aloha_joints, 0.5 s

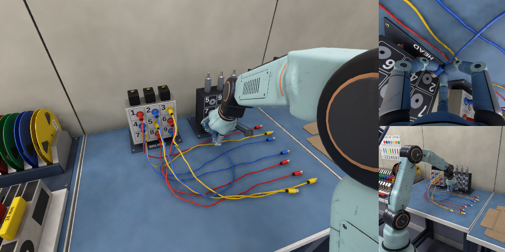R joints 9 7 102 12 33 -121, 551 -67 38, 45 1 -90, -22 97 -10, 9, tips 0 -16 134, 9 8 131, -5 8 131. Torso joints 107. Base. Head -18 38. Camera 76 183 488, 75 -24 -62, -31 -95 0
[0.165, 0.130, 1.776, 0.211, 0.576, -2.117, 0.06, 0.000, -0.016, 0.134, 0.009, 0.008, 0.131, -0.005, 0.008, 0.131, 0.107, 0.000, 0.000, 0.000, -0.314, 0.664]

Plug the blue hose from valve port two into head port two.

[0.163, 0.150, 1.736, 0.190, 0.601, -2.140, 0.00, 0.000, -0.009, 0.129, 0.005, 0.003, 0.128, -0.003, 0.002, 0.128, 0.107, 0.000, 0.000, 0.000, -0.313, 0.664]
